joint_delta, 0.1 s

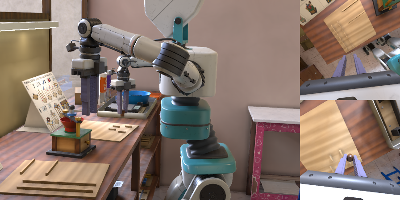R joints 100 97 -103 115 -93 87 -114, 327 -474 85, 0 0 -100, -74 -68 0, 26. L joints 147 71 -125 110 -67 103 10, 370 370 273, 0 0 -100, -45 -89 0, 30. Torso joints 320. Base. Camera 170 1712 573, 1 -98 -19, -100 -1 3

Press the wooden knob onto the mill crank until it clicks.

R509460531542521533576488 B500500500
